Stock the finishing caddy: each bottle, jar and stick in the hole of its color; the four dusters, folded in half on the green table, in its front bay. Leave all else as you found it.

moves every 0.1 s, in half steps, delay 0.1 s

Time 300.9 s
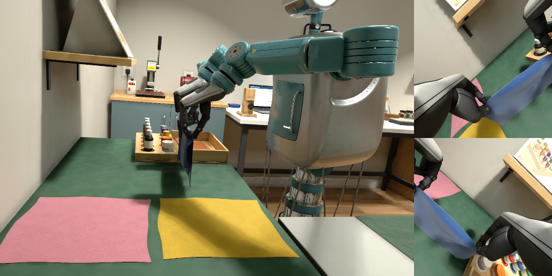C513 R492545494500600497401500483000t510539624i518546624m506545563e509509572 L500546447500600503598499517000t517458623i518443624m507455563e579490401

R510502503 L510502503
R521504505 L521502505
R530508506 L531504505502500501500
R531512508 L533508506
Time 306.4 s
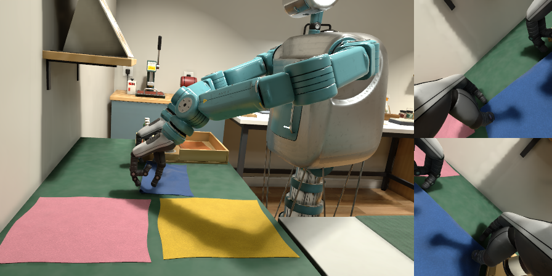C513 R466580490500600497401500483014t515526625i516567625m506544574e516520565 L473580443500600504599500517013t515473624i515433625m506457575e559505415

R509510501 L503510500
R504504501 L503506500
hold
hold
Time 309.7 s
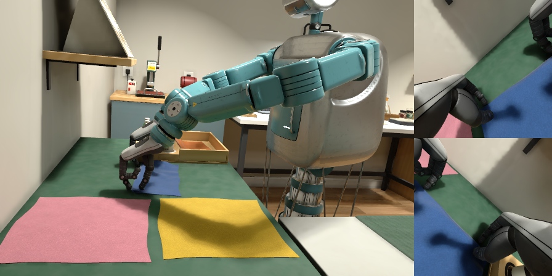C513 R461581489500600497401500483003t515534625i516561626m506543574e517519560 L466581442500600503599500516006t515469624i516438625m506457575e554507420

Rt500504500i500495500 Lt500495500i500505500
Rt500505500i501494500 Lt500495500i500505500
Rt500506500i501494500 Lt500495500i501505500
Rt500507500i501493499 Lt500494500i501505500
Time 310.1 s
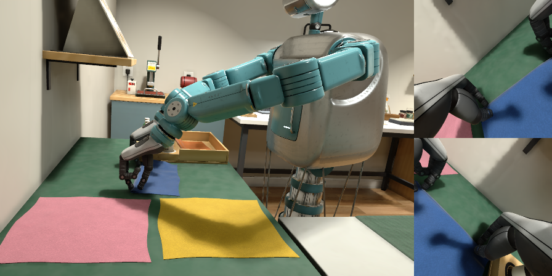C513 R461581489500600497401500483000t515537625i516556626m506543574e517519560 L466581442500600503599500516000t515465625i516443626m506457575e554507420

Rt500503499i501492498 L498504499t500494500i501505500
Rt501511497i502490497 Lt500493499i501506499
Rt502518493i503483493m500500497 Lt500497499i501506498
Rt502523490i504478490 Lt500492497
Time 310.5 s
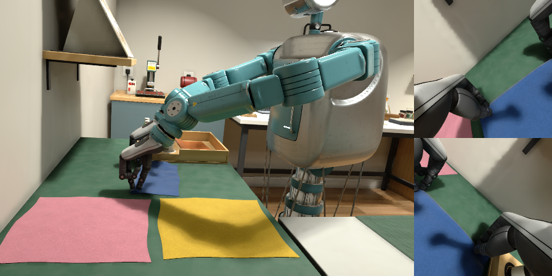C513 R461581490500600497401500483000t515540625i517552626m506543574e517519560 L466581442499600504599500517000t515462626i517447626m506457575e554507420

R500504500m500500497 Lt501484495i502512496m500500497
Rt503521491i504480491m500500497 Lt502478492i503517493
Rm500500497 Lt502478491i503519491m500500497
Rm500500497 Lt503478491i504520491m500500497
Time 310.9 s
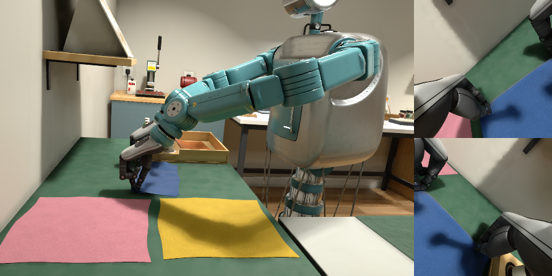C513 R461581489500600497401500483000t514542624i517550625m506544570e517519560 L466581442499600504599500516000t515459625i517450625m506457572e554507420

R497504500m500500497 Li504519491m500500497
Rm500500497 Lm500500497
Rm500500497 L500506497m500500497
Rm500500497 Lm500500497
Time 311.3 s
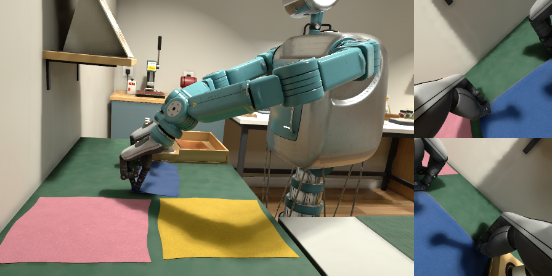C513 R461581489500600497401500483000t514542624i517550625m506544566e517519560 L466581442499600504599500516000t514459625i517451625m506457569e554507420

Rm500501498 Lm500500497
Lm500500497
Rm500501499
Lm500499498
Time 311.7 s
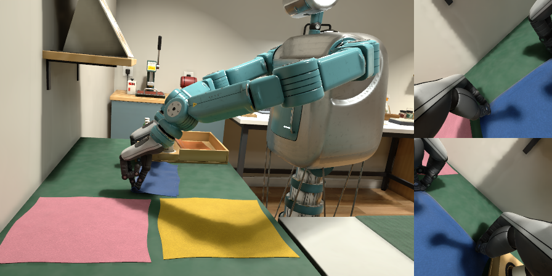C513 R461581489500600496401500483000t514542624i517550625m506545563e517519560 L466581442499600504599500516000t514459625i517451625m506457564e554507420

R499502502 L500504497
Lm500499499
hold
R498504499
hold
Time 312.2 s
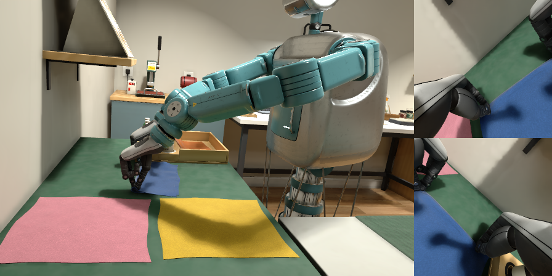C513 R461581490500600497401500483000t514542624i517550625m506545563e517519561 L466581442499600504599500516000t514459625i517451625m506455563e554507420

hold
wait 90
R499498502 L501500498
R499494502 L501496498
R500490500 L500492500
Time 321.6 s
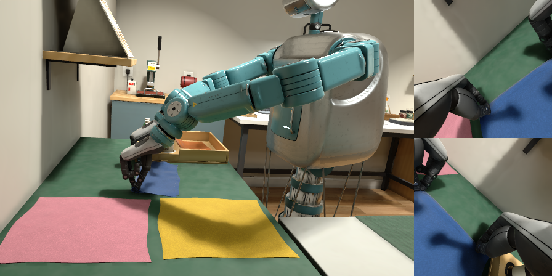C513 R461581490500600497401500483000t514542624i517550625m506545563e517519561 L466581442499600504599500516000t514459625i517451625m506455563e554507420

R501488498498500499500 L500488500500498500500t504478491
R503486500 L502486501
R502486501 L502486501
R503484500 L504484501
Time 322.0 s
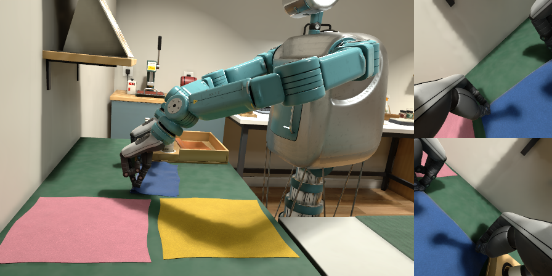C513 R461579490501600496401500483000t514542624i517550625m506545563e516518562 L467579442500600503598500517000t513459624i517451625m506455563e555506419

R506482499t503516494i503485494m500500501 L507482500
R507482500 L507482500
R506482502t503515494i503486494m500500501 L508482503t504479492i503518492
R504484501t502508497i501493497m500501498 L507484500
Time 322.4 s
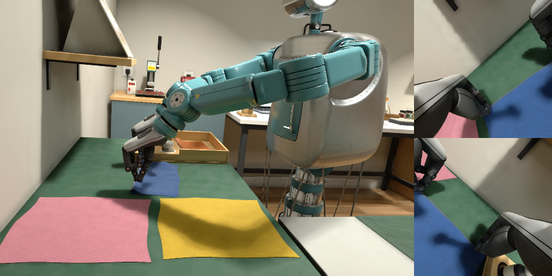C513 R462575490501600496401500483000t514542624i517550625m506545563e515517563 L468575442499600503598500517000t513459624i517451625m506455563e556504418

R504488501t501503499i499498499m500500499 L506488499t504481493i503516493
R503492500t501503499m500499502 L503494500t503492497i501506497m500499498
Rm500499504 Lt502498499i500501500m500499500
R500500500t501504498i501496499m500499504 Lt502497498i501502499m500501503
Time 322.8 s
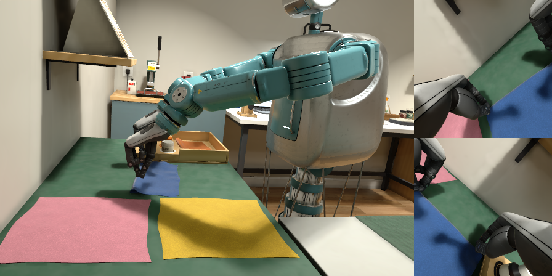C513 R463572490501600496401500483000t514541624i517552626m506545563e514516564 L469573442499600503598500517000t513458624i517449625m506455562e557503416

L500500500m500501505
R500502500m500500502 Lm500501504
R500504500501502498500t500501499i500499499m500500502 L499502502500502500500t501498499i500499500m500501504
R500508500t501498500i500503500m500500505 L497506500t501499499i500496501m500501505
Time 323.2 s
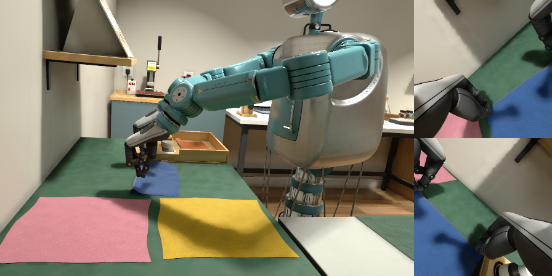C513 R463572490501600496401500483000t514541624i518552626m506544567e514516564 L469573442500600503598500517000t514461624i518451625m506456566e557503416

R499508502501502498500t501492500i499512501m500500506 L497510500500502497500t501506499i499486502m500500506
R499508502t500495500i499506500m500500505 L497510500500504497500t501501499i500493501m500500505
R499510502500504497500t500492500i498508500 L496508499t500505500i498488501
R499510502t500497500i499502499 L497510498501502498500t500502501i498495500
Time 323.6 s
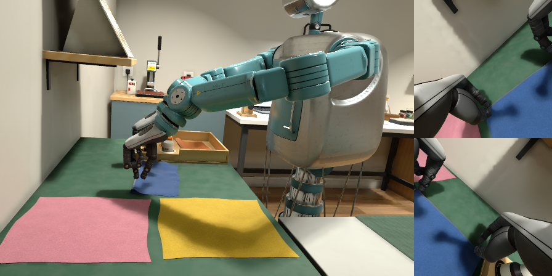C513 R463574490502600497401502484001t515535624i517559626m506544573e515517563 L468574442501600503599499515000t514464623i518445627m506457573e556503417

R499508502t500494500i499506500e500498497 L498510499501502498500t500507501i497488501
R497508500501502498500t500497500i499503500e499492494 L498508499501504498500t501500500i499495500
R497508500501504498500t500494500i499506500e500494493 L497508500t501504500i500493499
R500510500t500497500i499503500e502500494 L496510499500502497500t500497500i500500498
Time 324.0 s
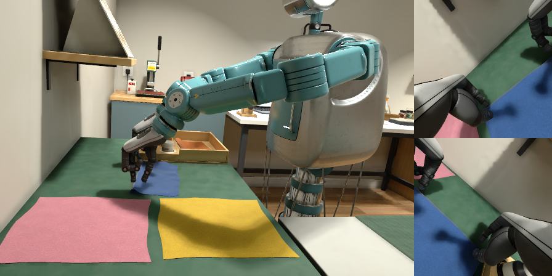C513 R463576490503600497401503487009t514530624i516564626m506544574e515516562 L468576442502600504599498513004t514468624i516441627m506457574e556504418

R499510502500502497500t501494500i500506500 L497510500500502497500t500503500i499495498
R499510502500504497500t501497500i500503500 L497510500t500499500i499498499
R500512500t501496500i500505500 L498514499500502500500t500506500i499493500
R500516500 L498516499t501509500i500490500
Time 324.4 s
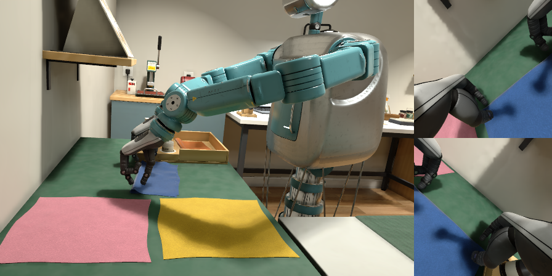C513 R463578491505600497401505489017t515524624i515569626m506544574e515516561 L467578442503600504599496512007t515469624i515438625m506457574e555505419

R500518500i500502500 L500516500
R500514500 L500514500t500505500i500495500
R500508500
hold
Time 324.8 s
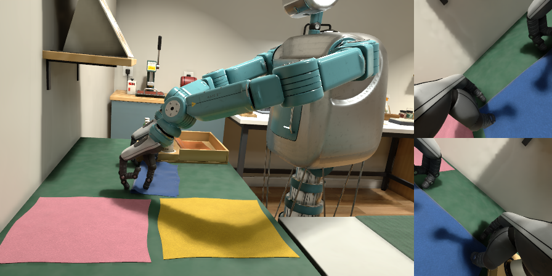C513 R463581490505600497401505489021t515522624i515572626m506544574e516518560 L467581442503600504599496511019t515477624i515429625m506457574e554507420

L500504500500500497500
Rt500500501i500499500
hold
hold
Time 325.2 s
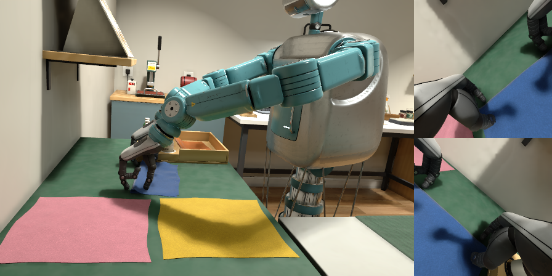C513 R463581490505600497401504489021t515522624i515572625m506544574e516518560 L467581442504600504599496511020t515478624i515429625m506457574e554507421

hold
L501506498
R500504500i500499500
hold
hold
L502508501
Li499499500
Ri499499500
L501506498
Li500498501
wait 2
Rt499504500i500496500 L503508500t500497500i500502500
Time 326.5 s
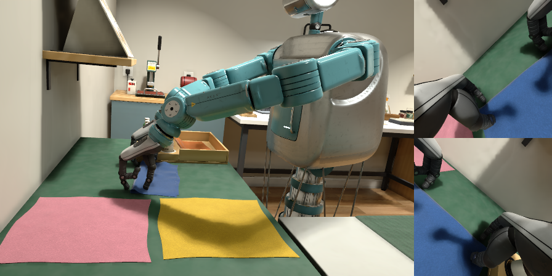C513 R462581490504600497401504489020t515522625i515571626m506544574e517518560 L467581442503600504599496511020t515478624i515430625m506457574e554507421

R503504502t500506500i501494500 L506506499t500495500i500505500
R506504502t500506500 L507506500
R509506501t500506500i500493500 L510506500t500496500i500507500
R509504501t500505500i500493500 L512508501t500496500i501508499
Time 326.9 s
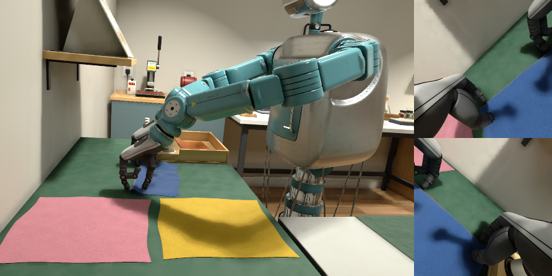C513 R463581491504600496401504490014t515528625i515569626m506544574e516518560 L467581442503600504599496511015t515474624i515430626m506457574e554507420

R510504503t500505499i501491499 L512508501t500496500i501509499
R510506503t500505500i501490499 L510506500t500496500i501509499
R509504501t500505500i501491499 L513506499t500497500
R509504501 L513506499t500497500i501507499
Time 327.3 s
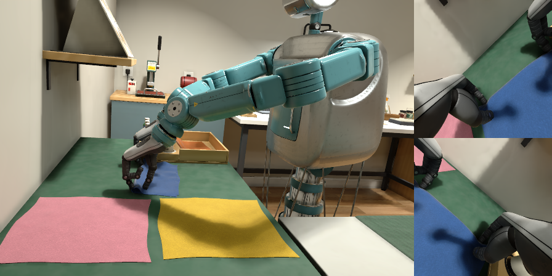C513 R465581491504600497401504489004t515534625i515562626m506544574e516519561 L469581442503600504599496511007t515469624i515437626m506457574e555507419

R509504501t500505500i501493500 L510506500t500496500i501506500
R509504501t500505500i501494500 L510506500i501506500
R509506501t500505500i501492499 L512508501t500496500i501507499
R509506501t499506500i501490498 L512508501t500496500i501509499
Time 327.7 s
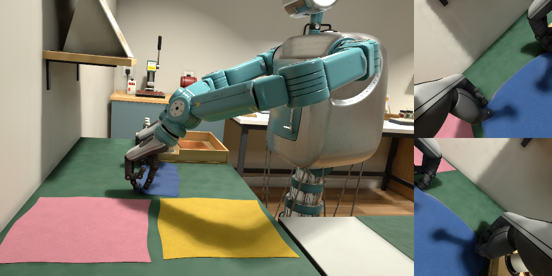C513 R466581491504600497401504490000t516540625i516557627m506544574e516519562 L470581442503600504599496511001t516465624i516440627m506457574e556507418

Rt499506500 Lt500496500i501509499
Rt500506499i501495498 Lt499496500i501511498
Rt500506497i501490497 Lt500496500i501506498
R503506500t501515495i503481494m500500497 Lt500495500
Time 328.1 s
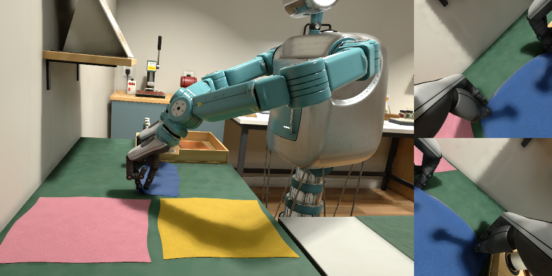C513 R467581491505600497401504489000t515542626i516556627m506544574e516519563 L471581443503600504599496511000t515461625i516444627m506457574e557507417

Rt502523491i505475489 Lt500494500
Rt502525491i505474489m500500497 Li500504499
Rm500500497 Lt501490496i502513496m500500499
Rm500500497 Lt502483493i504521492m500500497
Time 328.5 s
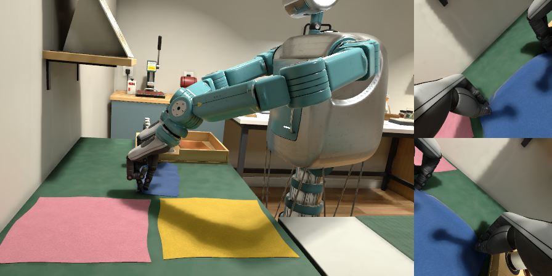C513 R467581491505600497401504490000t515543625i516555627m506544571e516519563 L471581443504600504599496511000t515459626i516445627m506457574e557507417

Rm500500497 Lt503478490i505526489
Rm500500497 Lm500500497
Rm500500497 Lm500500497
R503498500m500500497 L504500498500502500500m500500497
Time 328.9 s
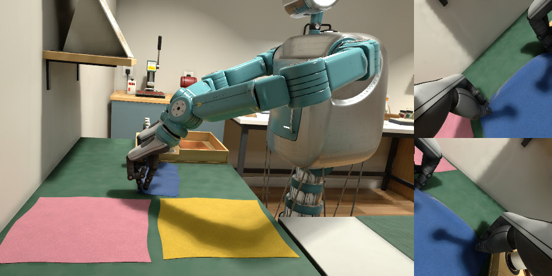C513 R467581491505600497401504490000t515543625i516555626m506544567e516519563 L471581443504600504599496511000t515460625i516446626m506457570e557507417

R503492500m500500497 L506494499m500500497
R503484500 L506486499m500500497
R504480501502502501500m500501498 L506480499500502500500m500500497
R507478500 L507478500m500500497
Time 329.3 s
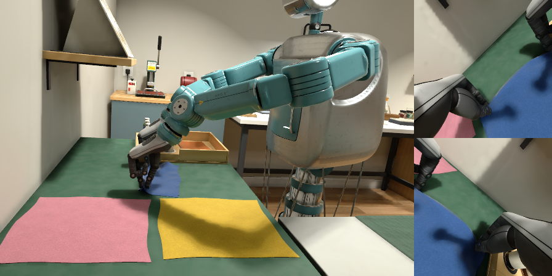C513 R468579491505600497401505490000t515543625i516555626m506544564e515519563 L472579442504600504599496510000t515460625i516446626m506456566e558506416

R507478500 L510476500
R512472501 L515470503m500499498
R518464503500498500500 L522464503502498501500
R524460505 L528460502m500499499
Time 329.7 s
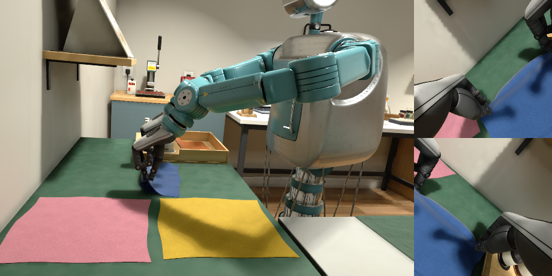C513 R470574491504600497401504490000t515543625i516555626m506545563e514517565 L475574443503600504599496510000t515460625i516446626m506456564e560503414

R527460504500496500500 L530460502500496500500
R525460503 L531460505
R525458503e491480513 L530460506
R528458505501498498500e491478513 L530460506501498498500
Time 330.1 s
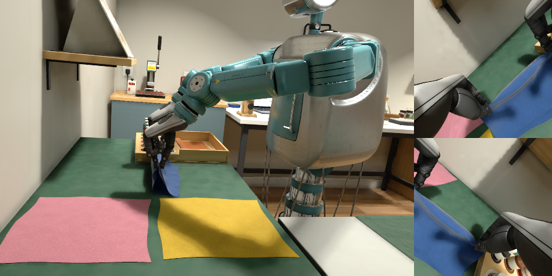C513 R475565492504600497401503488000t515543625i516555626m506545563e512515569 L481565444503600504599497512000t515460625i516446626m506455563e565500409

R530458506501496498500 L534460507501496498500
R532458510 L537458509
R537456514501496498500 L540458513500498497500e520474485
R540454513 L541456515500496497500
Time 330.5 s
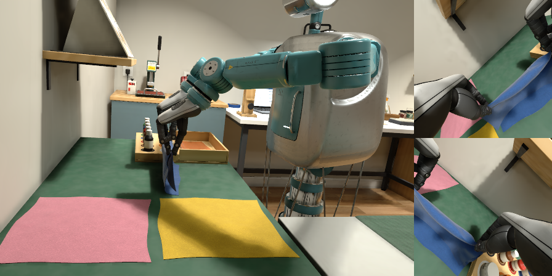C513 R482556494504600498401504486000t515543625i516555626m506545563e510511572 L489556445503600504599496514000t515460625i516446626m506455563e571496405

R538452515500498497500 L543456516
R540454513500496497500 L544456514501498498500
R540454513 L542456513501498498500
R538454515501498498500e491470509 L541456515500496497500
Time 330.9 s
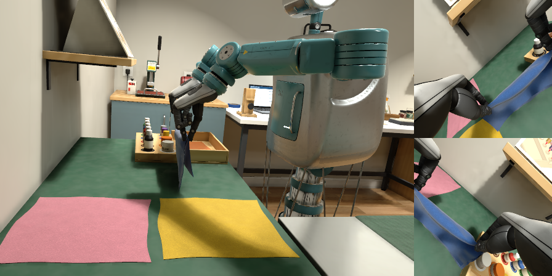C513 R490545497506600497402505483000t515543625i516555626m506545563e509508575 L498546449504600505599496516000t515460625i516446626m506455563e575491402

R538458519501496498500e488452514 L542456517
R538468532e486446530 L544466528500498497500
R540480548502498497500e489462539 L543476543502498497500
R540490558502498494500e492476549 L542486555501498496500
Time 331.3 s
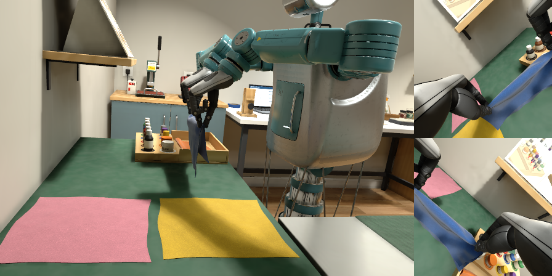C513 R499537503506600498402505481000t515543625i516555626m506545563e506500579 L507538454505600505598494518000t515460625i516446626m506455563e579488401

R538494561e495474555 L542494562501498496500
R533496568502498494500e499478560 L539498567501498496500
R526498570502498494500e502492566 L532498569501498496500
R513500575503498492500e507500573 L517498576500500493500
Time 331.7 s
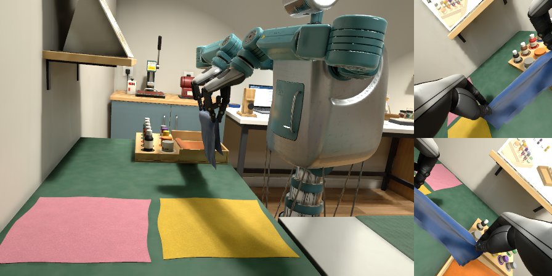C513 R507536516509600498402509480000t515543625i516555626m506545563e505495590 L516537467507600505598492519000t515460625i516446626m506455563e573486403

R501500582503500492500 L505498582501500491500
R496500585501500491500 L499500588501500491500
R497500586501500491500 L497500586503500492500e428490567
R496502585503500492500 L497500586503502492500
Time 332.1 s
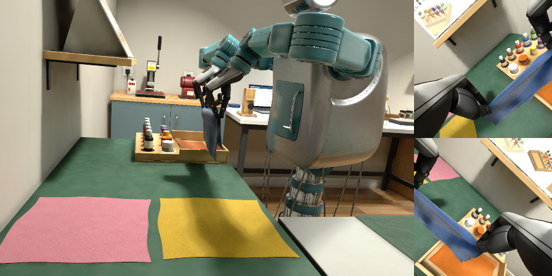C513 R507536534515599499403514479000t515543625i516555626m506545563e508495608 L518536485513599506597486519000t515460625i516447626m506455563e558485414

R495500583503500492500 L496500585501502491500
R497500584503500492500 L496502585501500491500
R497500584503500492500 L497502586503500492500
R498502579503500492500 L498500582502500494500
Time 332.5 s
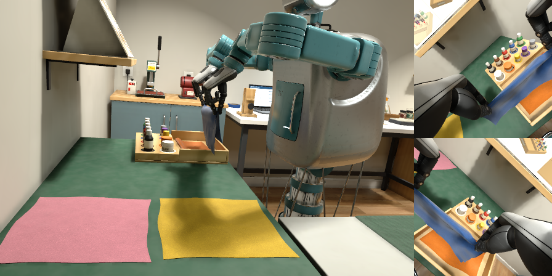C513 R507536552520598501404520480000t515543625i516555626m506545563e516495627 L517537503519598507596480519000t515460625i516447626m506455563e545484430

R496502571501500491500 L498500575502500494500e467496570
R501508557 L500508562502500494500e477500557
R505516545502500494500 L504516547e484506540
R507524535 L506524536502500497500
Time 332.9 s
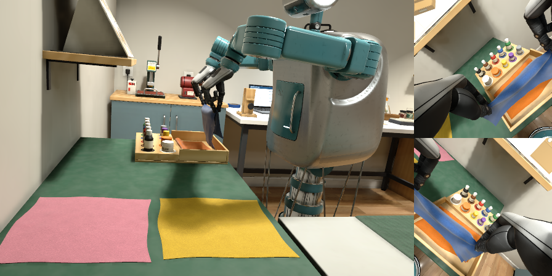C513 R507537566525597502405524480000t515543625i516554626m506545563e528494642 L517538518524597508595475519000t515460625i516447626m506455563e537484444

R506526529501500496500 L509526529502500494500
R507522522501500496500 L509522521
R507514515 L507516515
R504508505
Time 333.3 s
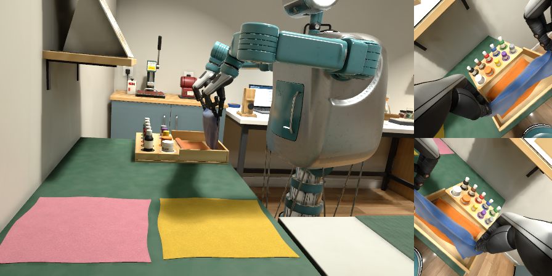C513 R509542572528596502406528480000t515543625i516554626m506545563e534495647 L519542524526596509594472519000t515460625i516447626m506455563e535487450

hold
R500500500 L500500500
hold
hold
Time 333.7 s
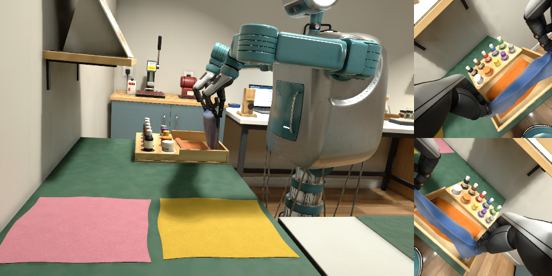C513 R509543572528596502406528480000t515543625i516554626m506545563e535495648 L519543524526596509594472518000t515460625i516447626m506455563e535487451

hold
hold
hold
hold
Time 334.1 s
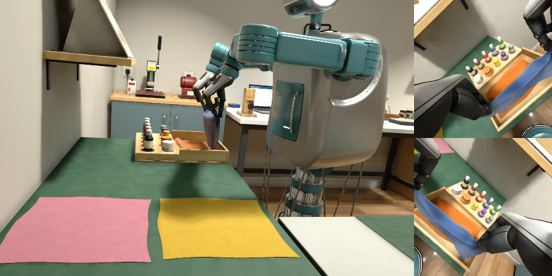C513 R509543572528596502406528480000t515543625i516554626m506545563e535495648 L519543524526596509594472518000t515460625i516447626m506455563e535487451

hold
hold
hold
hold
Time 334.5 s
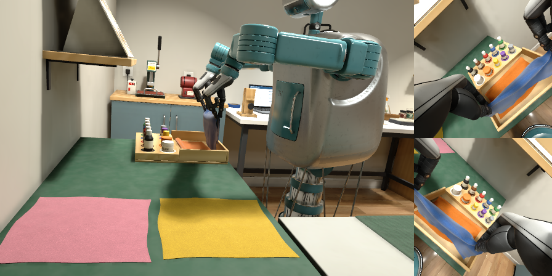C513 R509543572528596502406528480000t515543625i516554626m506545563e535495648 L519543524526596509594472518000t515460625i516447626m506455563e535487451

hold
hold
R504506501 L504506501501500498500
R510514503501500498500 L510514503
R517520504 L517520504
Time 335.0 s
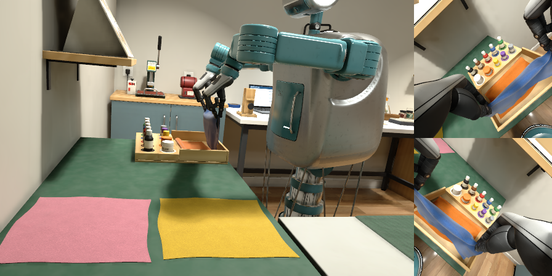C513 R509543572528596502406528480000t515543625i516554626m506545563e535495648 L519543524527596509594472518000t515460625i516447626m506455563e535488451

R517522504 L517522504
R508524503499500502500 L506524502499500502500
R494528498498500506500 L496528499498500506500
R483530496497500510500 L485530497497500510500
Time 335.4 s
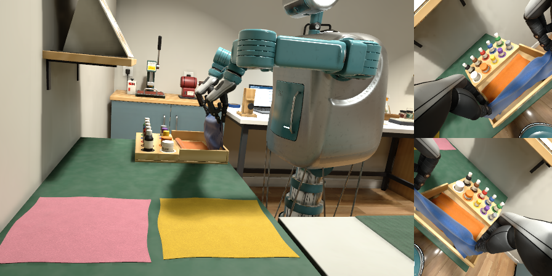C513 R512548573528596502406528480000t515543625i516554626m506545563e537496649 L522548525526596509594472518000t515460625i516447626m506455563e535491452

R479528495498500513500 L477528494498500513500
R476528495498500513500 L475526494498500513500
R475528494496500512500 L475528494498500513500
R475528494496500512500 L476528495498500513500
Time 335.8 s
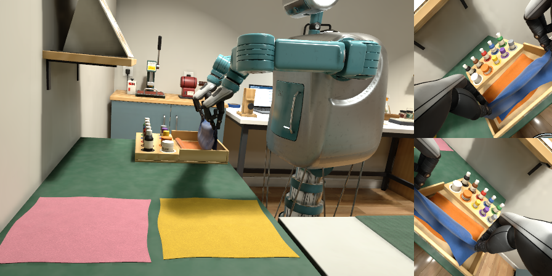C513 R508554572520598501404520480000t515543625i516554626m506545563e537499649 L518554524518598507596481519000t515460625i516447626m506455563e535493452

R476528495498500513500 L476528495498500513500
R476526495498500513500 L476526495498498513500e500506507
R476524495498500513500 L476526495496498512500
R479524495497502510500 L478524497497500510500
